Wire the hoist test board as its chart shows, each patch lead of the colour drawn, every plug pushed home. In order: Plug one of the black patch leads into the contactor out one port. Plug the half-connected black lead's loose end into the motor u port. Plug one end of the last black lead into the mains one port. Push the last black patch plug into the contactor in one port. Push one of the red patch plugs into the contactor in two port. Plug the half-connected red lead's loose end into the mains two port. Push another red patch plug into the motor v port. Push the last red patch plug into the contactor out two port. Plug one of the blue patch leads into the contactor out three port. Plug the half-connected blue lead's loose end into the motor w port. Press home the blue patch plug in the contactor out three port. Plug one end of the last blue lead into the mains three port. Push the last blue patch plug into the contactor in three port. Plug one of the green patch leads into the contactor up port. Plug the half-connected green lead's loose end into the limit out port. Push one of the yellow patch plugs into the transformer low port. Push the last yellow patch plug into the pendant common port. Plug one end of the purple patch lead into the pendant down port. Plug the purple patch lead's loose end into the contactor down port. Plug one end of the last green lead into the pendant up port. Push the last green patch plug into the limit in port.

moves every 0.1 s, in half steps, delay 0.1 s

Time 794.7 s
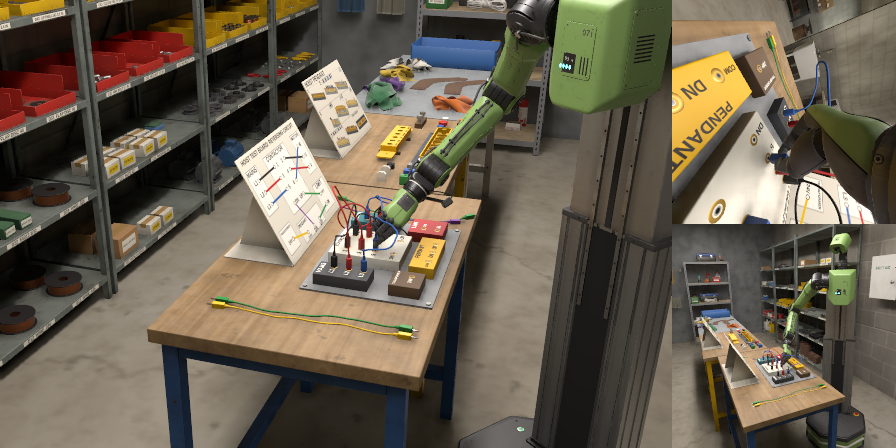C524 R531706696443581515468494406000t514536625i516558627m507545563r490543556e611623747

R502510508504502498500
hold
R502508508502502498500
hold
hold
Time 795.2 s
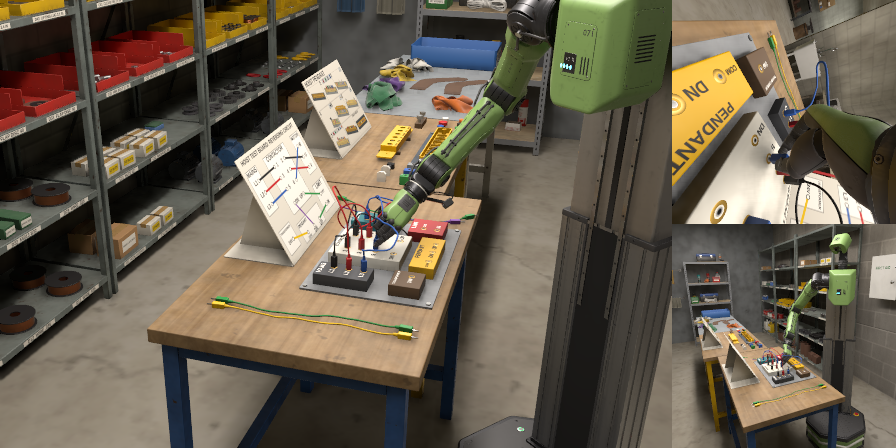C524 R530707696443580516467495406000t513536624i516558626m507545563r490543556e611624747

R502506510502500498500t505532485i506466482
R504504508t506533484i507465481
R504506510
R506510510
R508514512502502498500
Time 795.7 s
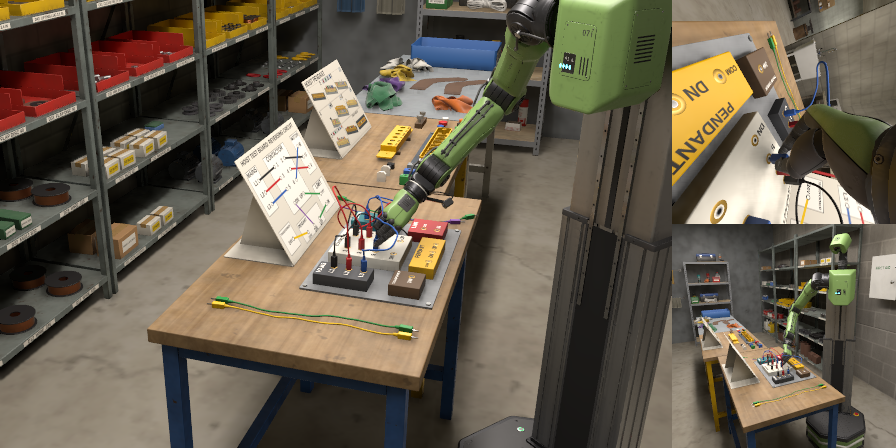C524 R530707696443580515467495406000t514537624i516558626m507545563r490543556e611624747

R508516512
R504516514504504496500
R502516514
hold
R504514514
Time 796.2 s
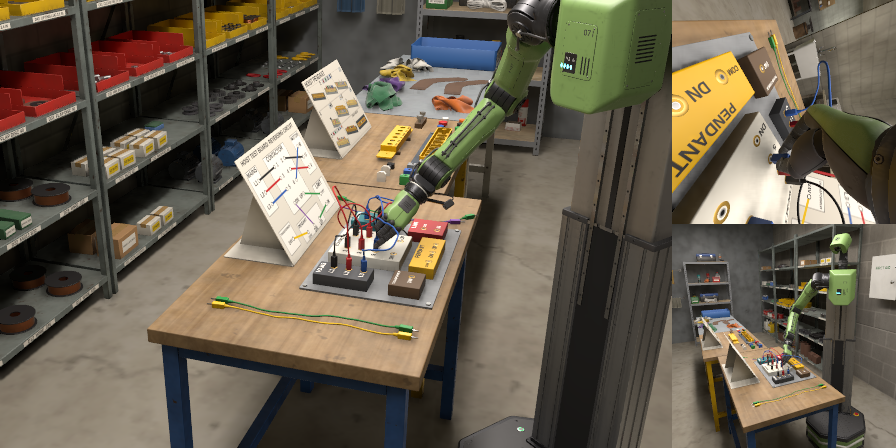C524 R531707696443580516466495406000t512537624i516558627m507545563r490543556e611625746

R506514514
hold
hold
hold
R504512512502502498500
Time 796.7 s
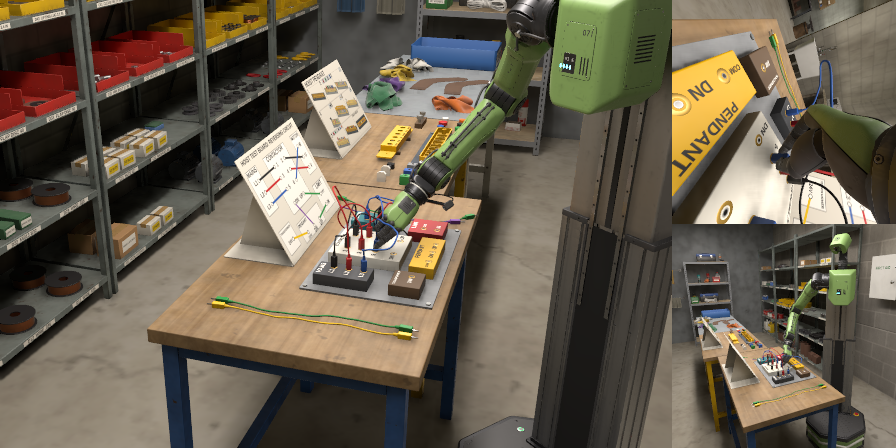C524 R531708696443581516466495406000t513538624i516559627m507545563r490543556e611625746

R504514510502504498500
hold
hold
R502504510502500498500
R502498508502498498500t507532485i507465482
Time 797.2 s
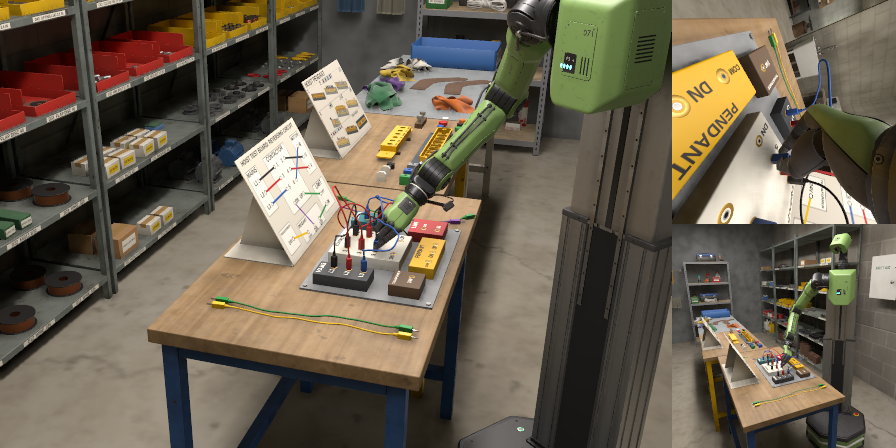C524 R531708696443581516466495406000t512538624i516559627m507545563r490543556e612625746

R502498508t505523490i505474488m500500502r500500502
Rt503505498i502492496m499500504r500498506
R502500504500500500500t502491500i500506499m499499506r500498508
Rt501489500i499507499m500498508r500499506
R502500502t501488501i499507499m500499506r500499505
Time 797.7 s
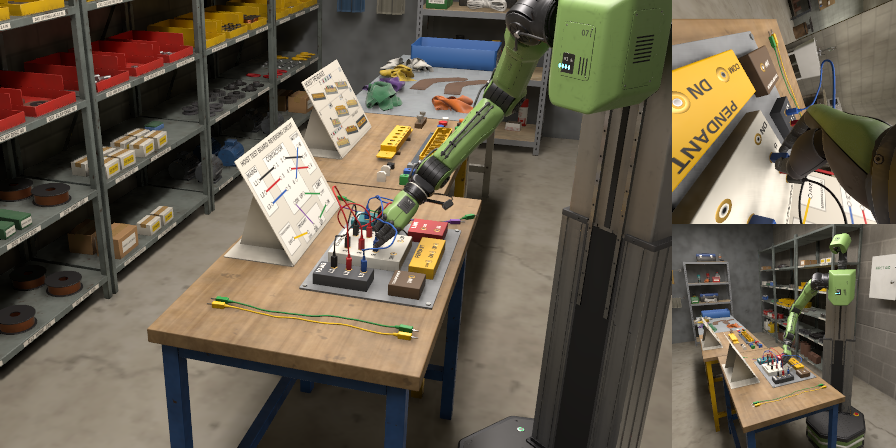C524 R531708697443581516467495406004t515534624i516563626m506545568r490541563e611624746

Rt500495500m500499504
Rt500499500i499501500m500500502
R500498498t500501500i500499500
R504494498500500498500
R508490498
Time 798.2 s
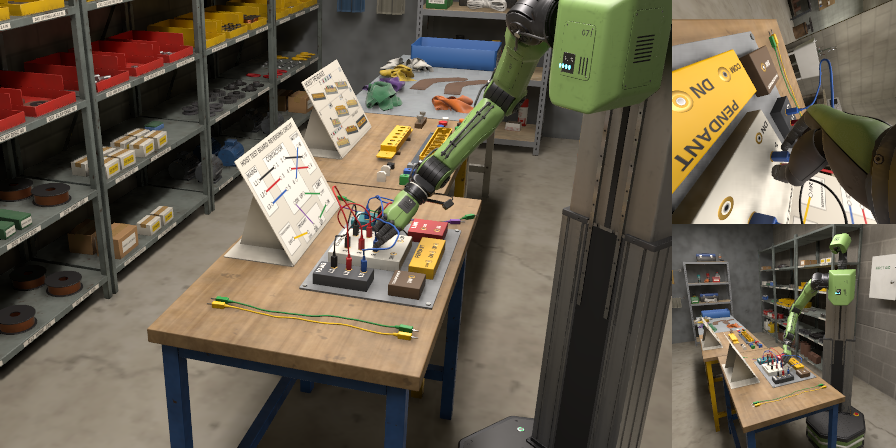C524 R531708697443581516467495406013t515527624i515567625m506543574r490540566e611624747

R510484498500498496500
R512478498498498494500
R516474497498498492500
R520472495498498492500
R520470495498498492500
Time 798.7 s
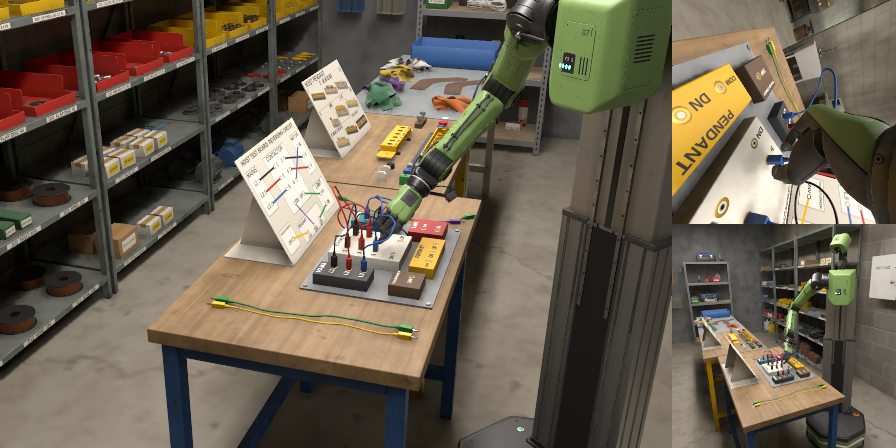C524 R534703696447584515467496406013t515527624i515567625m506543574r490540566e610618752

R522468495498498490500
R524468493500498488500
R526468491500498488500
R526468489500498488500
R526468489502498490500
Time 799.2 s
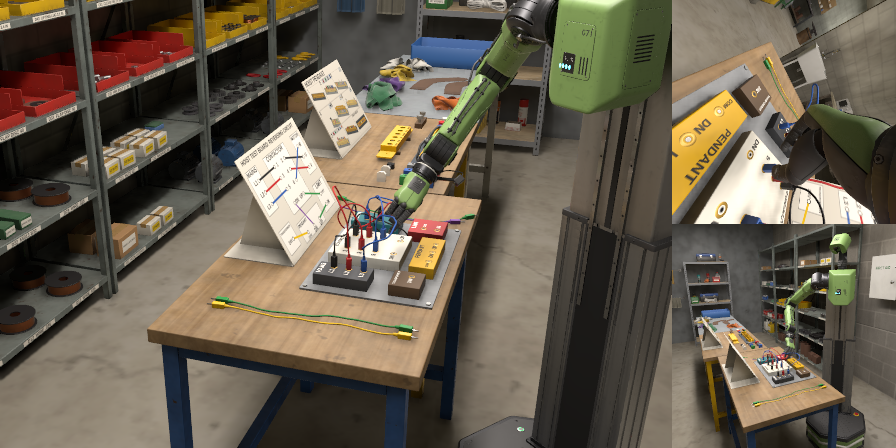C524 R541695694455588513469498405013t515527624i515567625m506543574r490540566e605608758

R526468489504498490500
R526468489504500490500
R526468489506500490500
R526466489506500490500
R527464483502500488500
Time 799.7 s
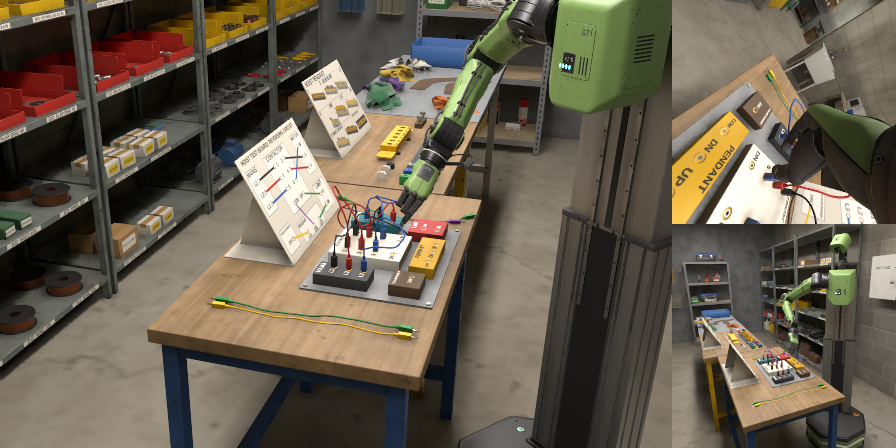C524 R548686691463591517469505405013t515527624i515567625m506543574r490540566e598599762

R527462477496500486500
R527462471491500484500
R529462467487500482500
R533464463483498479500
R535468463483498475500
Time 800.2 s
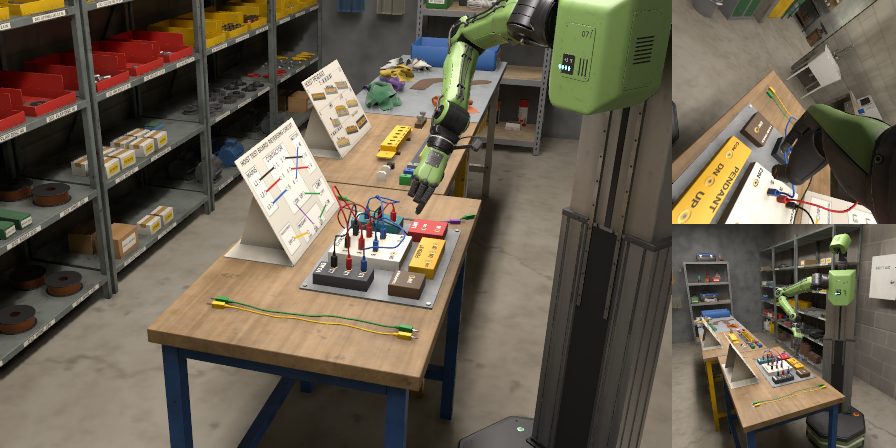C524 R556677684476596511470503405013t515527624i515567625m506543574r490540566e584588763

R537472465483498473500
R537474467485498473500
R533478473487498476500
R531482479491498480500
R525486485493498484500
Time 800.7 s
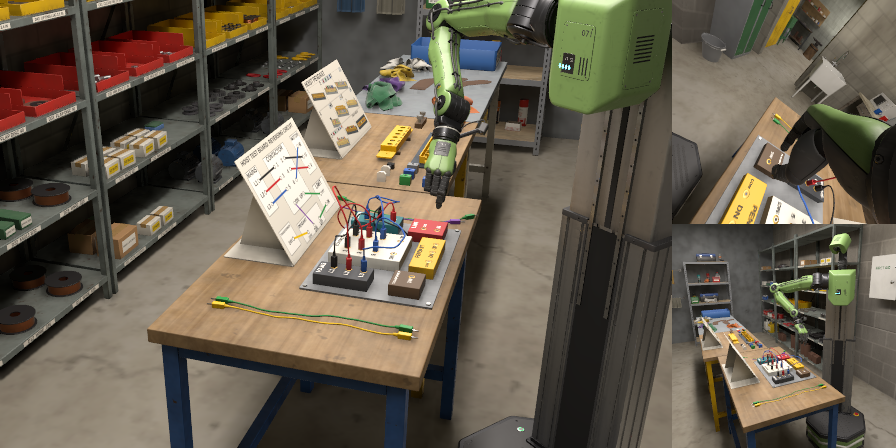C524 R566670675498600497472497404013t515527624i515567625m506543574r490540566e571578759

R516490489496498488500
R508496494498500494500
hold
hold
hold
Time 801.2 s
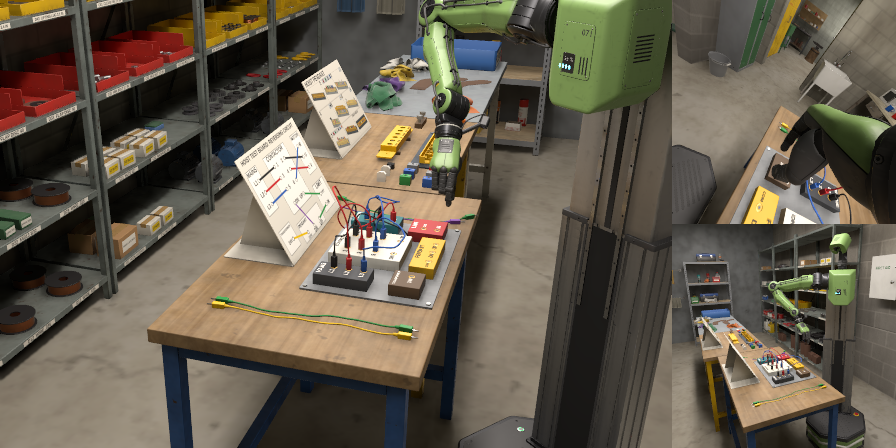C524 R569668673505600494472496404013t515527624i515567625m506543574r490540566e568577758

B500500503
B500500511
B500500524
B499500537
R498500496 B499500549
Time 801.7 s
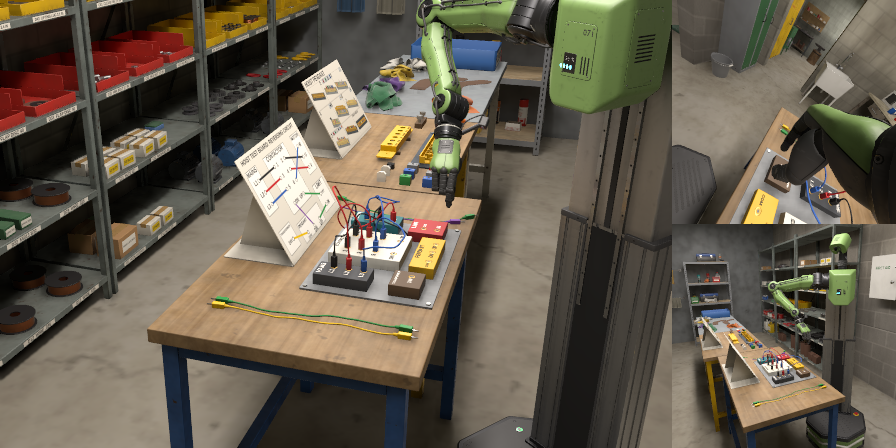C524 R569668670505600494476496403013t515527624i515567625m506543574r490540566e562577753

R500500496500498500500 B500500559
B500500567
B499500572
B499500577
R502498501 B499500580
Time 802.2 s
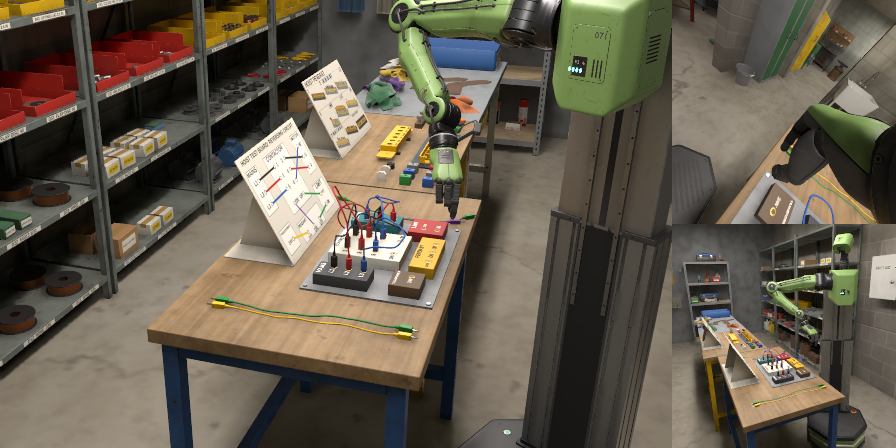C524 R569668651507600496500496400013t515527624i515567625m506543574r490540566e542577728

B499500579
B499500577
B499500573
B499500566
B499500557
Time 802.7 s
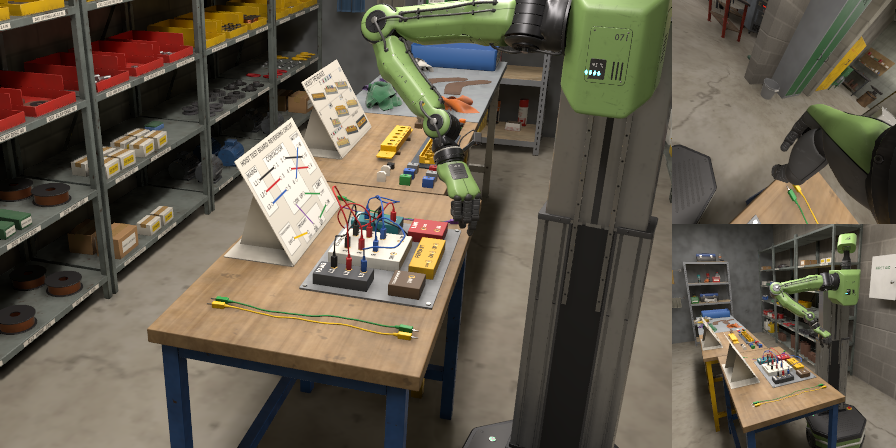C524 R574668629507600498528496404013t515527624i515567625m506543574r490540566e527577697

B499500548
B499500537
R499500502 B499501525
B499501511
R500500503500502500500
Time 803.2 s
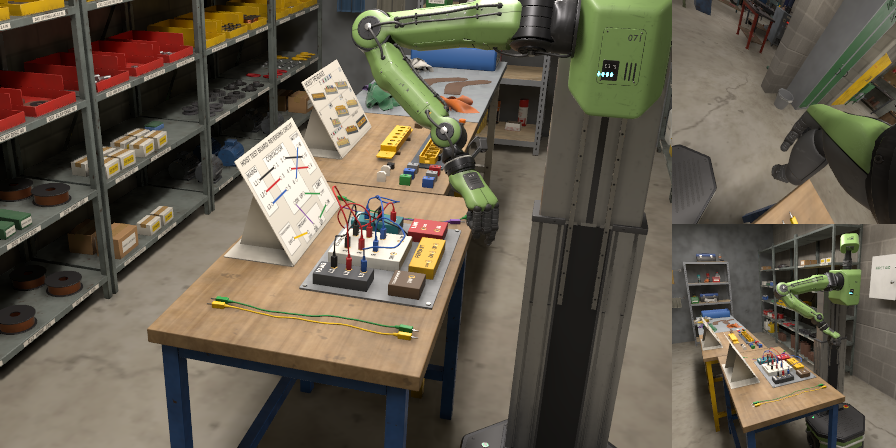C524 R579668619508600499541496409013t515527624i515567625m506543574r490540566e524577682

hold
hold
hold
hold
R500502500 B500500500
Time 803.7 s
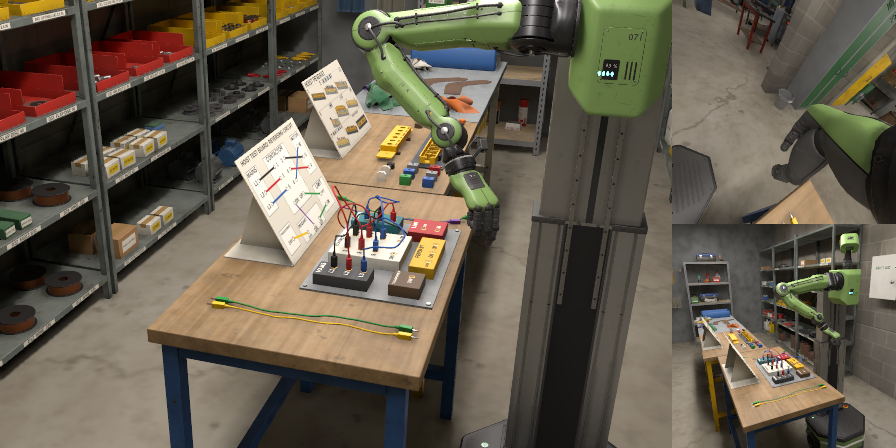C524 R580668619508600499540496409013t515527624i515567625m506543574r490540566e524577683

R500508500e500508500
R500518500e499520499
R501530499e499532499
R501540499e500540500
R501550499e502548504
